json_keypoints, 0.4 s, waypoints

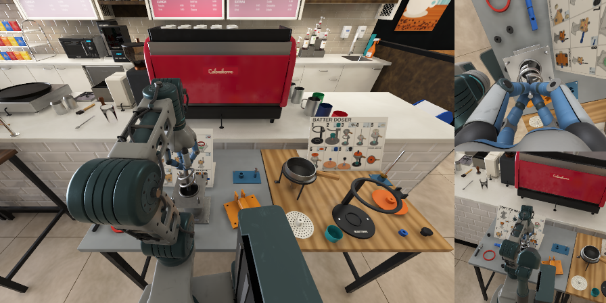R 19 -391 291, 0 0 -100, -93 -38 1, 5, tips 0 -12 157, 12 0 157, 0 13 157, -12 0 157. Base. Head -98 39. Camera -72 78 723, -10 -77 -64, -99 13 0
{"arm": {"points": [19.6, -390.1, 411.2, 30.8, -385.9, 291.1, 7.4, -395.5, 291.3], "thumb": [0.0, -11.8, 156.5], "index": [12.1, 0.0, 156.8], "middle": [0.0, 12.5, 156.9], "ring": [-12.3, 0.0, 156.8]}, "base": [0.0, 0.0, 0.000], "head": [-1.704, 0.689]}

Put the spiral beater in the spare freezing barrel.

{"arm": {"points": [19.6, -390.3, 329.6, 28.2, -387.2, 209.6, 9.7, -394.8, 209.7], "thumb": [0.0, 5.3, 146.4], "index": [-14.8, 0.0, 137.9], "middle": [0.0, -15.3, 137.1], "ring": [14.8, 0.0, 137.8]}}
